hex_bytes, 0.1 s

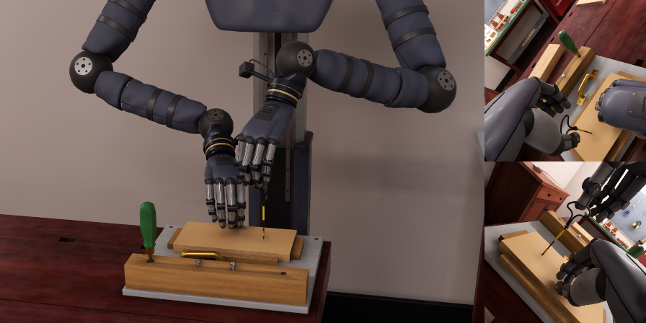R -17 615 1288, 6 92 -38, 14 -38 -91, 1, tips 15 40 124, 21 55 125, 4 55 125, -12 56 122, -27 58 110. L 23 504 1252, 0 100 -1, 60 0 80, 40, tips 15 -19 125, 21 -73 125, 4 -74 126, -12 -74 121, -28 -77 109. Base. Camera 652, 0 36 93, 100 1 0

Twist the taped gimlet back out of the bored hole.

800800800800800800DF28008008008008008008008008008008008008008008007F78147DB7EB7F6A4FB15800800800800800800800800800800800800800800800800800800
